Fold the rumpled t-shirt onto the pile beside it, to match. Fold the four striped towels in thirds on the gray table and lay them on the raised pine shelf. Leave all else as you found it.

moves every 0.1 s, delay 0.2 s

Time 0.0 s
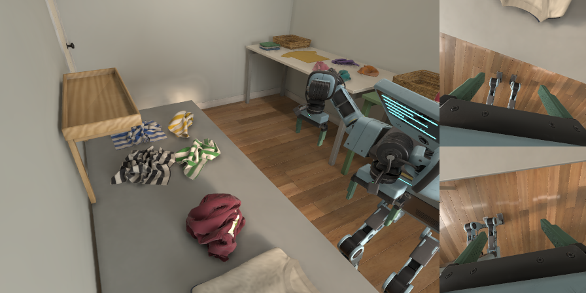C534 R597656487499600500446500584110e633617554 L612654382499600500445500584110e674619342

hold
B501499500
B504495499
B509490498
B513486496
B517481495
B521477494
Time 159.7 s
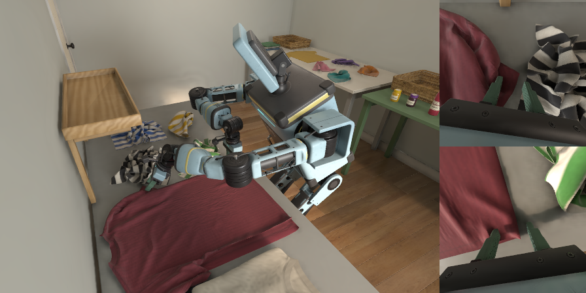C534 R516707507500600500457500590055e473648570 L422706461442581496493500600042e518649423

hold
hold
hold
R500501500 L500501500
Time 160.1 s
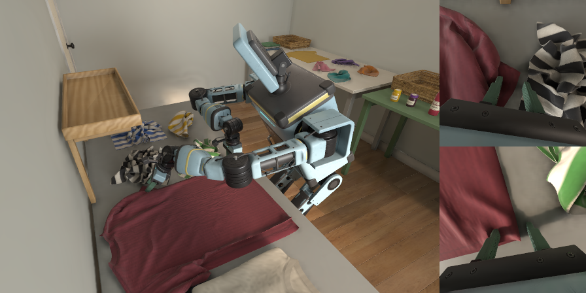C534 R516708507500600500457500590055e474649570 L422707461442581496493500600042e518649423

R500502500500500500489 L500502500500500500492
R500502500
R501501499500500500482 L500501499500500500488
R501501498 L500501498
R501501497500500500490 L500501498500500500490
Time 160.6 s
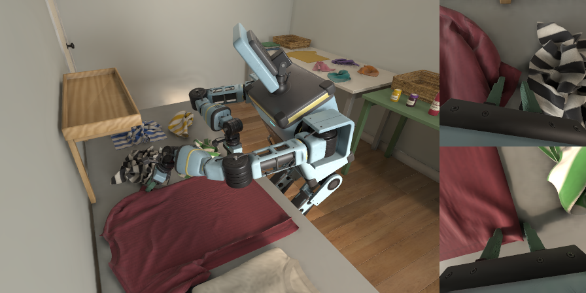C534 R516709506500600500457500590033e474649570 L422707461441581496493500600026e518650423

R501501497 L500501497
R502501497500500500490e500497495 L500501498500500500492
R502501497500500500490 L500501498500500500492
R501501497501500500493 L500501498500500500495
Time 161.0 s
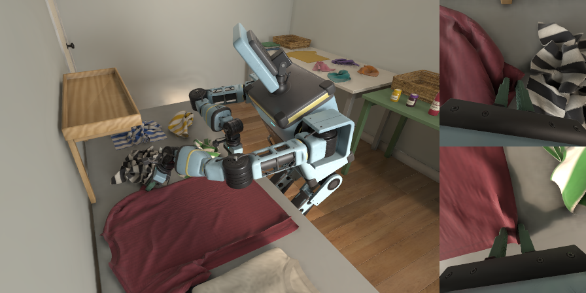C534 R517709505500600500456501590013e474649568 L422707460441581495493501600006e518650422

R501501497500500500493 L500501498
R500501498500500500500
R500501499 L500501499
hold
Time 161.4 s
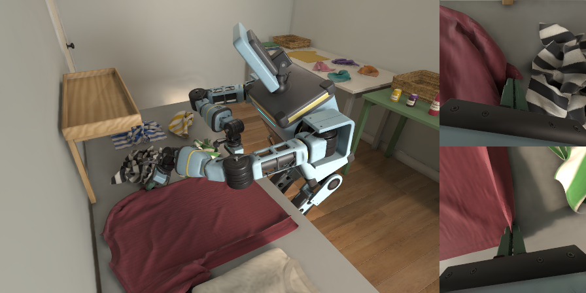C534 R517709504500600500456500590004e474649567 L422707459441581495493500600002e518650422

hold
hold
R500497499 L497493504
R500492499 L495484507
R500490499 L493479509
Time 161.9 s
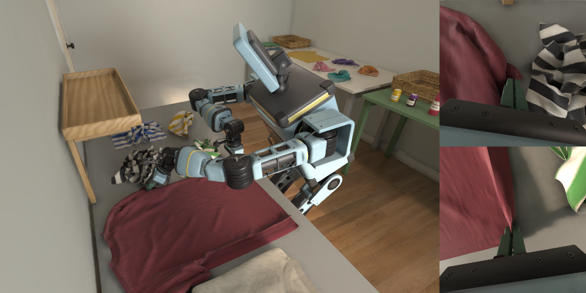C534 R517709504500600500456500590004e474648567 L422707459441581495493500600002e518649422

R500490500 L494479509
R500490499 L494479510
R500489499 L493479509
R500489499 L493480508
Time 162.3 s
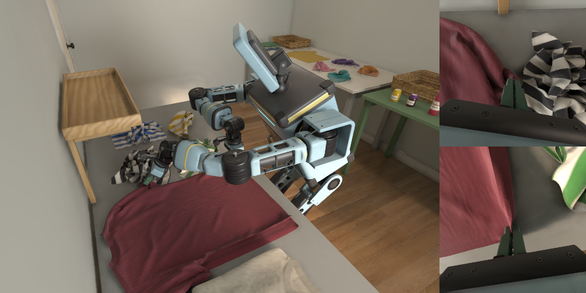C534 R517705504500600500456500590004e473646566 L420699463441581496493500600002e516645426

R500490499 L494481508
L497488505
R501498500
L500500500501500500500
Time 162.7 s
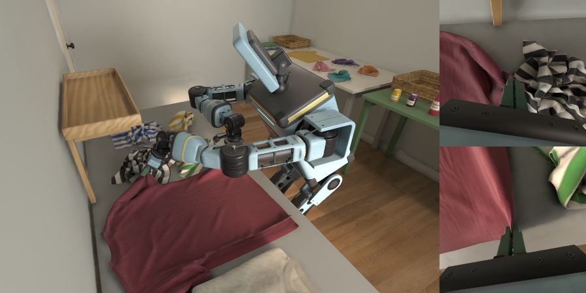C534 R517700503500600500456500590004e473644566 L417691466441581495493500600002e515642430

R500500500 L500500500
hold
hold
hold
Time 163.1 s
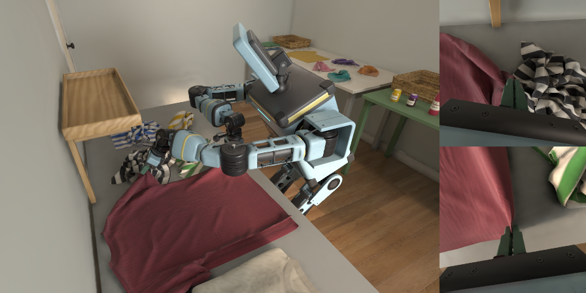C534 R517700503500600500456500590004e473644566 L417690467441581496493500600002e515642430

hold
R502495497 L500490495e501491495
R504490493 L501479490
R506487490 L502474486
R506488490 L503477486
R505489490 L503479485
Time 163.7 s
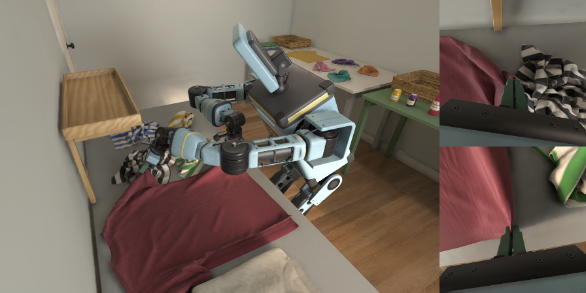C534 R519697501500600500456500590004e473642562 L417684464441581496493500600002e516638426

R505490490 L504480485
R506492490 L505483484
R506493489 L505485483
R507493488 L506487483500499500500
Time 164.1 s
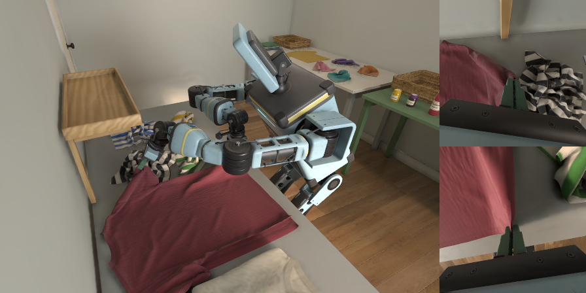C534 R521693497500600500456500590004e474640557 L419675458441581496493500600002e518634420

R506494488500499501500 L507488482500497500500e506491486
R507494487 L508489480500495500500e508490485
R507494487500500500500 L508489478500495499500
R507495486 L509490477500495499500
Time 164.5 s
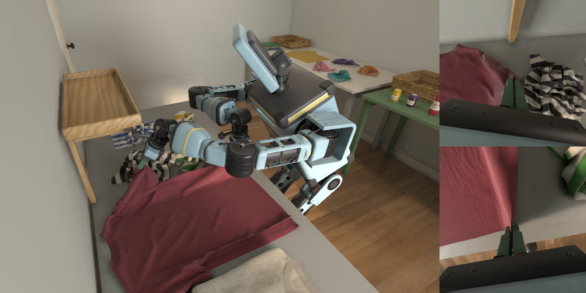C534 R524690492500600500456500590004e475638550 L422670450441581495490500599002e521630414

R508496486 L509492476500495500500
R508496485 L510492476500495500500
R508497485 L511493474500495500500
R508497484 L511495473500496500500
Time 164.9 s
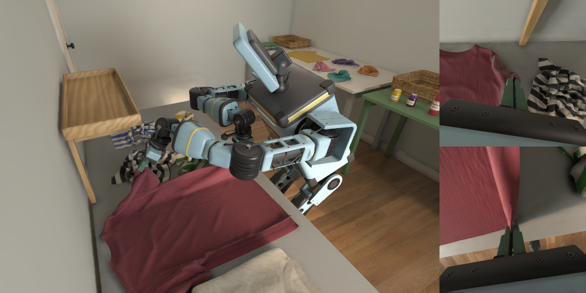C534 R527688486500600500456500590004e477637543 L426666440442581490482499598002e525629407

R507498485 L511497474500496500500e511497483
R505499490e504496490 L507498484500497500500e508495489
hold
L500499501
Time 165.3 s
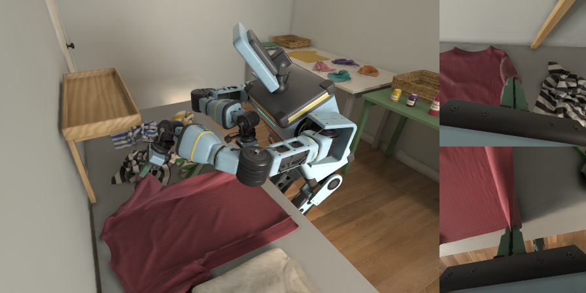C534 R530687479500600500456500590004e480636536 L431664429443581487476499597002e530628400

hold
hold
hold
hold
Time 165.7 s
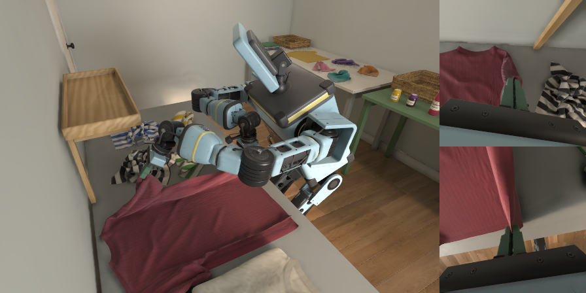C534 R530687479500600500456500590004e480635536 L431664429443581487476499597002e530627400

hold
hold
hold
hold
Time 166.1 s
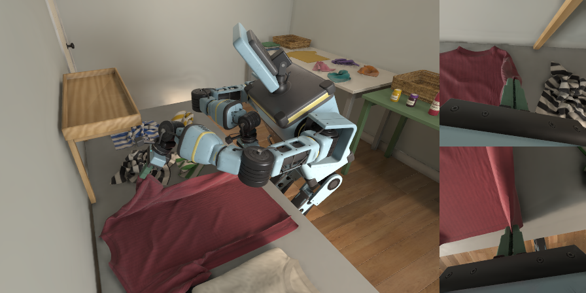C534 R531687479500600500456500590004e480635536 L431664429443581487476499597002e530627400

hold
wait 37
R503503494 L504506490
R505506489 L508511481
R507507486 L509514475
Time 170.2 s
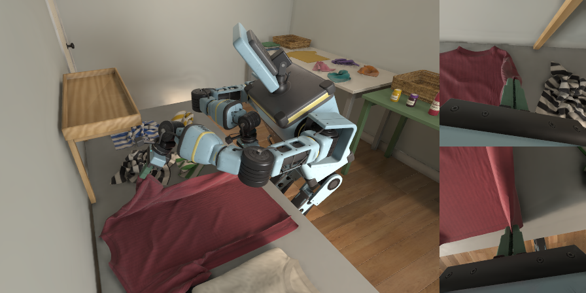C534 R531687479500600500456500590004e480636535 L431664429443581487476499597002e530628399

R507507486 L509514477
R506507488 L509515478
R506507489 L509515479
R505508489 L508515479499499500500
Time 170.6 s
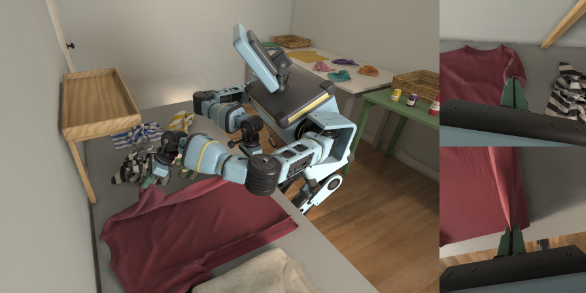C534 R533690473500600500456500590004e483637530 L435670419443581487476499597002e536632392

R505508489 L508515479
R505508490 L509516479e513505488
R505508491 L509516480e512504489
R505508492 L509517481500498499500
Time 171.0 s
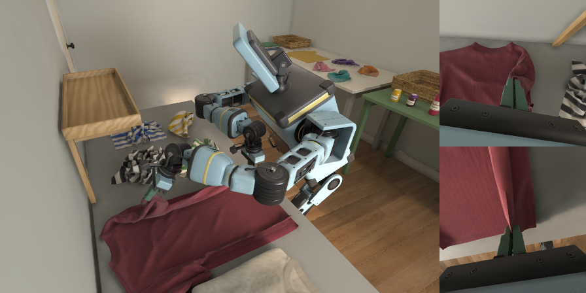C534 R536693469500600500456500590004e486639525 L439676410443581485475500597002e541635387

R504507492 L509517481500497499500
R503508492 L509517481500496499500
R504508493 L508517481500496499500
R504509493 L508518482501496499500
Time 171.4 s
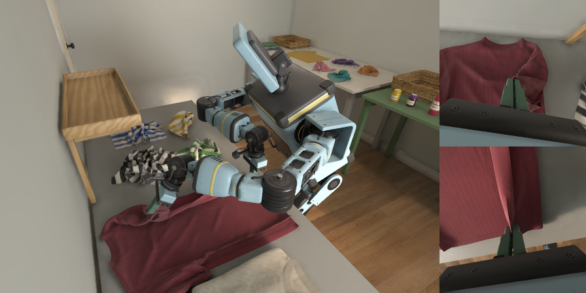C534 R537697465500600500456500590004e488641522 L443684402444581484473501596002e546638383

R503509493 L508519482501496499500
R503509494 L508519482500496499500
R503508495 L509519482500496499500
R502509495 L508519483500496500500e508504495
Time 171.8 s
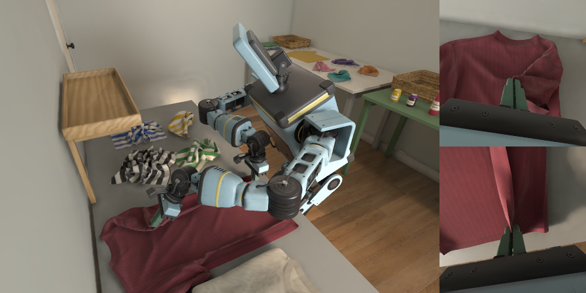C534 R539701462500600500456500590004e490643520 L447692394447582481467500595002e549642381

R502508496 L507519485500497500500
R501505498 L504511491500498499500
L502504497
R500500500
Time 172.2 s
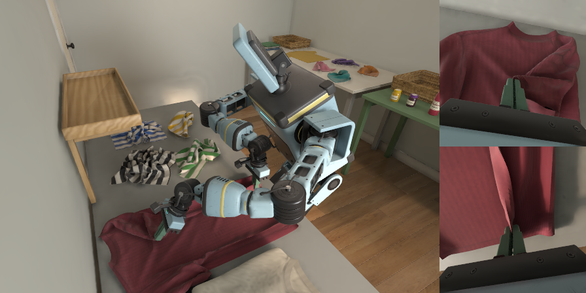C534 R540704460500600500456500590004e491645519 L450700387448583479463500593002e552644380

hold
hold
hold
hold
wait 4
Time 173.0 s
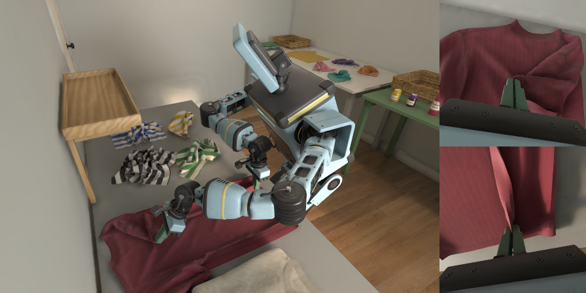C534 R540704460500600500456500590004e491645519 L450700387449583479462500593002e552644380

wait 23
R500501500 L501503495
R500502499 L502507490500500501500
L503507490
R501501499500500499518 L502504494500500500520
L501502497500500500500
hold
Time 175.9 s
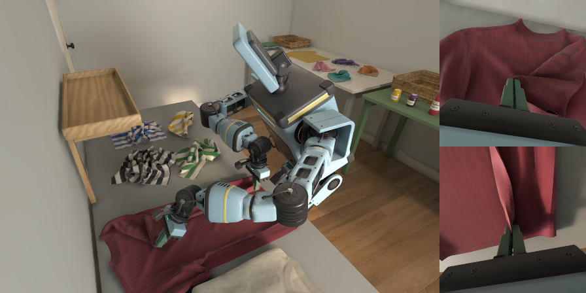C534 R540705460500600500456500590004e491646518 L451702384448583479463500593002e554645379

hold
R500500500499500500500
R500500496498500500500 L502499495
R499499492497500499500 L504498490
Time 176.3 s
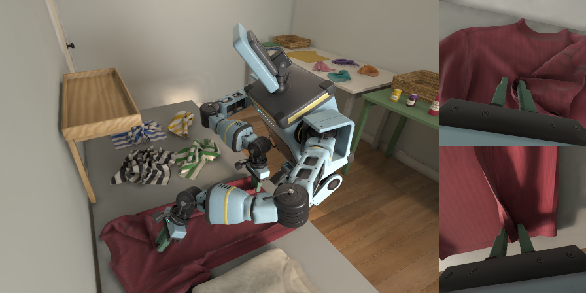C534 R540705460501600500456500590022e491646519 L451702383448583479463500593022e554645379

R499499490497500498500 L506497487
R498498490498500498503e500498500 L506495487500500500504
R497492494499500500500 L506488491
R495485500501500501503 L506480497500500500505
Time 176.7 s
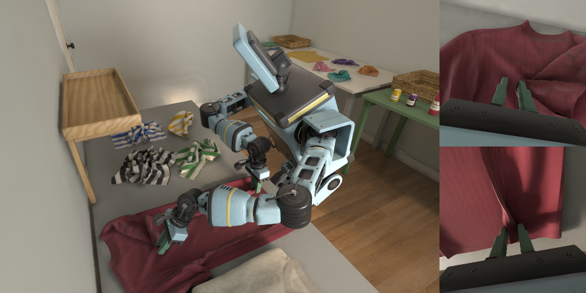C534 R540705456502600496456505590022e491646519 L453702379448583479462500593022e557644377

R493477505502500501500 L507470501
R491472508502500501503 L509463502
R491470510502500501500 L510461503e509482495
R490470510502500501500 L511464504500500499504e508483496
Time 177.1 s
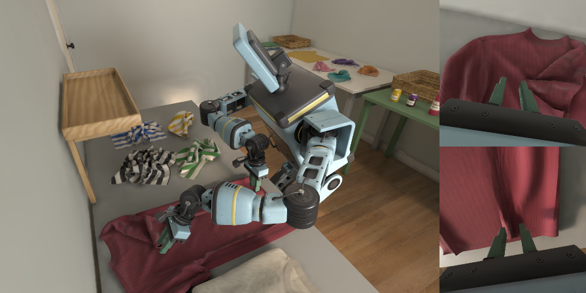C534 R537697457502600497456503590030e490641520 L456691378448583479462500593028e561640375

R489473510501500502500 L512470506501501497500e507487497
R488477510500500503503 L514475506502501496503e505487498
R486479510499500503500 L515477507502501494500
R485478511499500503500 L516477508502501494500
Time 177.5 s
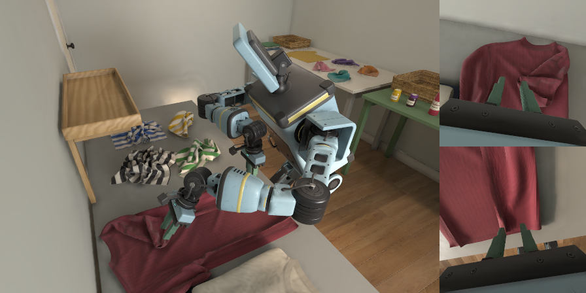C534 R533685461499600499456501590033e487634523 L461677380450584480463500593035e564633373

R484479512499500503500 L517479509502501494500
R483479512498501504503 L519478509502501494505
R481480513498501504500 L521478511502501494500
R480480514499500503500 L522478512502500494500
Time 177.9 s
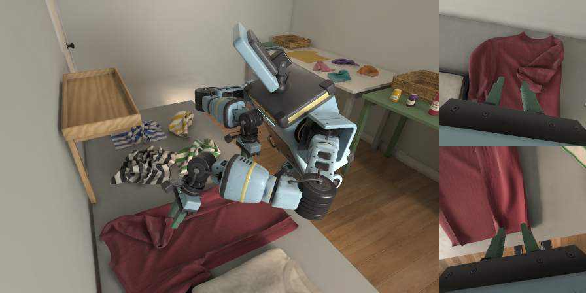C534 R526675466495600497456501590036e484628530 L469667384457589483464500593040e566629373

R479481515499500503500 L523480513502500494500
R478481516499500503503 L524481513502501494505
R476481517499500503500e493487525 L525482514502501494500e504496499
R475481518499500503500e493485527 L527482515502501494500e509489499
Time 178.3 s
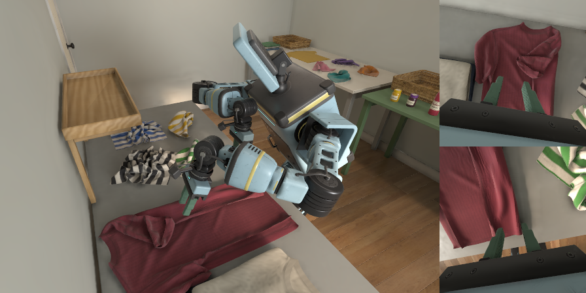C534 R518667472490599494456501590039e480624539 L478658389464592487465500594045e569625372

R474482519499500503500e495478532 L529483516502501494500
R473483519499500503503e497479531 L530483517502501494505
R472484520499500504500e497486531 L530486518502501494500
R471484521499500504500 L531487518502501494500
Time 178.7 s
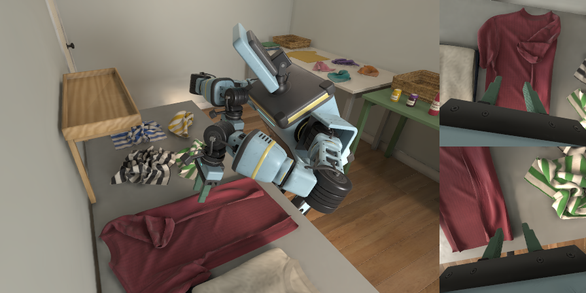C534 R507658480485599492456501590042e477616552 L490650396472595490467500594050e573621372

R469484522498500503500 L533488520502501493500
R468485523498500503503 L534489521502501493505
R467486524499500503500 L535490522502501494500
R469487522499500503500 L534492521502500495500
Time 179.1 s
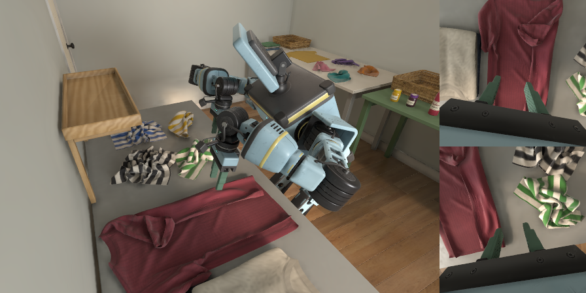C534 R494652489481598489456501590045e476614566 L504645405480598493468500595055e576619371

R481492514 L522496513502500496500
R493498505 L508499505
hold
hold
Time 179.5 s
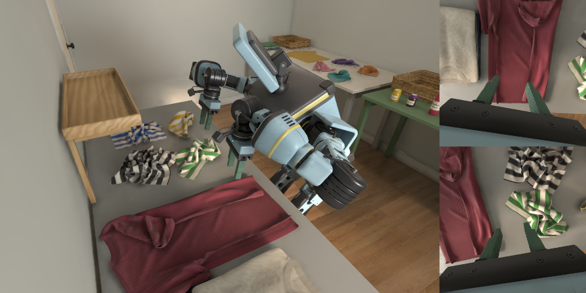C534 R484647497478597488456501590045e476615574 L515642412486599495469500595055e578618371

hold
hold
hold
B500503502
B500507504
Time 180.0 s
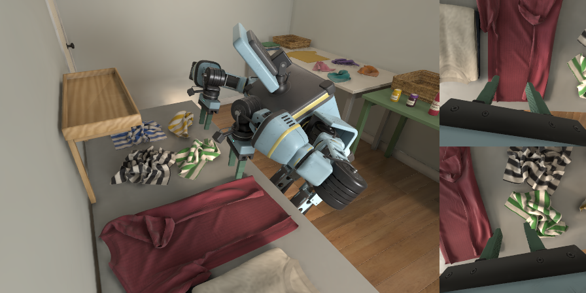C534 R484647497478597488456501590045e476615574 L515642412487599496469500595055e578618371

B500512506
B500517508
B500520510
L500500499 B500523512
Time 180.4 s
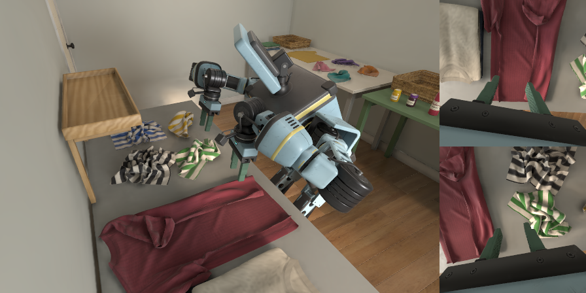C534 R486647490478597488454501589045e476615568 L518642406487599495467500594055e582618366

B500527513
B500530514
B500532516
B500534518
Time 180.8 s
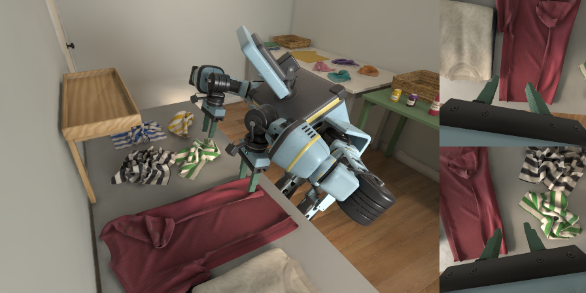C534 R490647476478597487451501587045e478615553 L526642393487599495464500593055e591618355

B500536518
B500537518
B500538519
B500538520
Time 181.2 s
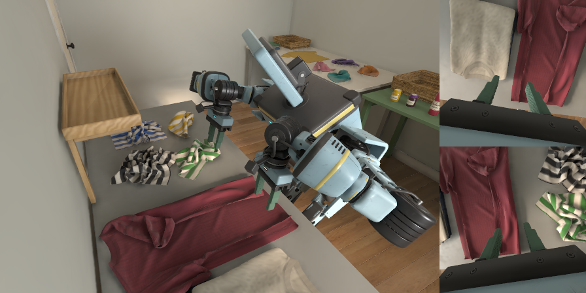C534 R498647456479597486446501584045e481615532 L538642375487599494459500591055e605618341

B500538520
B499538519
B499537518
B500536518
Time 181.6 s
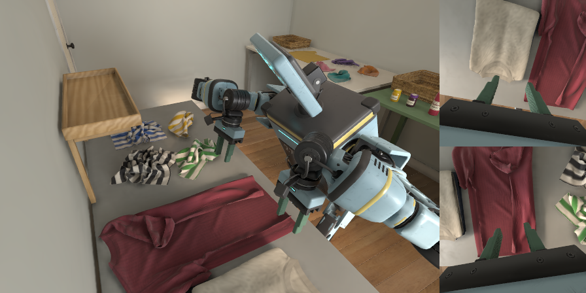C534 R507647434480597485441501581045e486615510 L552642356487599494453500588055e621618326

B500534517
B500532516
B500529515
B500526513
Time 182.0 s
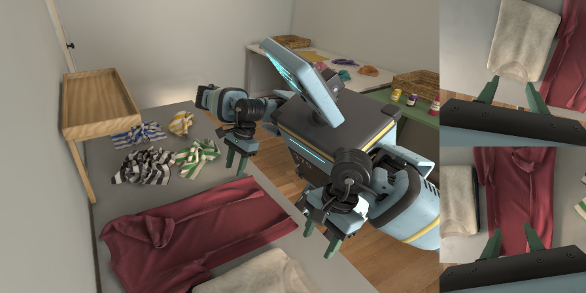C534 R516647416481597484437501578045e491615490 L565642340488599493449500586055e635618314

B500523511
B500519510
B500516508
B500512506
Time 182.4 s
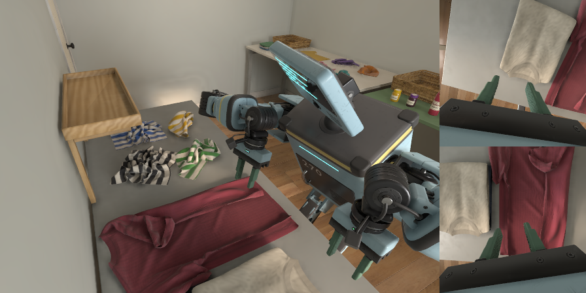C534 R523647404481597483435501576045e495615477 L574642330488599493446500584055e646618306

B500508504
hold
hold
hold
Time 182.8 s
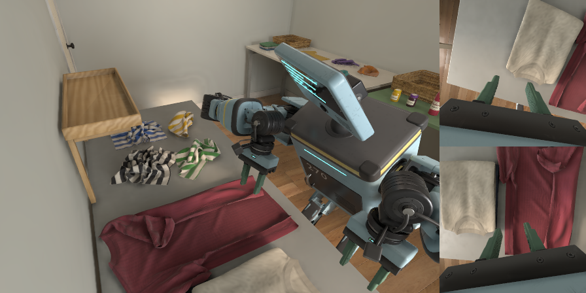C534 R526647399481597483434501575045e497615472 L578642326488599493445500583055e650618303

hold
hold
R496506494501495501500 L499508512
R491511490502489501500 L497515524501501499500
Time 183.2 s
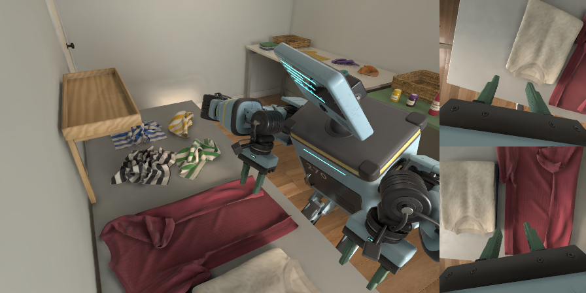C534 R525647400482597483434501575045e497615472 L578642326488599492445500583055e649618303

R489514488502487501500 L496518529501502498500
R489513487502487501503 L497518529
R489514487502486501500 L498518529501501499500
R489513487501486501500 L498518528501502499500
